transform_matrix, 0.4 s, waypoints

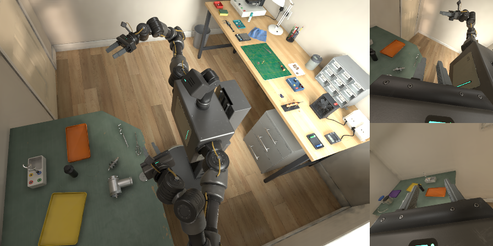R 396 -434 427, 89 40 -22, 36 -91 -20, 64. L 336 151 440, 11 -92 -39, -97 -19 16, 27. Base. Camera 399 477 1176, -27 -46 -85, -94 32 13
right matrix: 0.280 0.364 0.888 0.396 -0.094 -0.910 0.403 -0.434 0.955 -0.196 -0.221 0.427; gripper: 0.064
left matrix: 0.216 -0.970 0.113 0.336 -0.356 -0.186 -0.916 0.151 0.909 0.158 -0.386 0.440; gripper: 0.027
base: 0.000 0.000 0.000

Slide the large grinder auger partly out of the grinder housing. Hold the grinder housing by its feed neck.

right matrix: 0.569 0.350 0.745 0.480 -0.176 -0.832 0.525 -0.316 0.803 -0.430 -0.412 0.397
left matrix: 0.185 -0.979 0.082 0.385 -0.490 -0.164 -0.856 0.184 0.852 0.119 -0.510 0.372; gripper: 0.026
